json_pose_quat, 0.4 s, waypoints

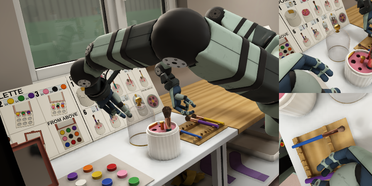R 402 -135 98, -93 14 -34, 36 11 -93, 14, tips 13 26 104, 20 52 106, 6 52 105, -8 34 55. L 490 202 203, -48 -35 -80, -78 59 21, 22, tips 13 -22 105, 20 -57 105, 5 -57 105, -9 -34 56. Base. Camera 91 809 469, 48 -83 -28, -88 -46 -12
{"right": {"position": [0.402, -0.135, 0.098], "rotation": [0.462, -0.575, -0.584, 0.338], "gripper": 0.014, "thumb": [0.013, 0.026, 0.104], "index": [0.020, 0.052, 0.106], "middle": [0.006, 0.052, 0.105], "ring": [-0.008, 0.034, 0.055]}, "left": {"position": [0.490, 0.202, 0.203], "rotation": [0.312, 0.453, -0.834, 0.043], "gripper": 0.022, "thumb": [0.013, -0.022, 0.105], "index": [0.020, -0.057, 0.105], "middle": [0.005, -0.057, 0.105], "ring": [-0.009, -0.034, 0.056]}, "base": [0.000, 0.000, 0.000]}

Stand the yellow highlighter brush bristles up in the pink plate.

{"right": {"position": [0.404, -0.159, 0.095], "rotation": [0.352, -0.782, -0.374, 0.354], "thumb": [0.012, 0.026, 0.104]}, "left": {"position": [0.491, 0.202, 0.202], "middle": [0.005, -0.056, 0.105], "ring": [-0.008, -0.034, 0.055]}}
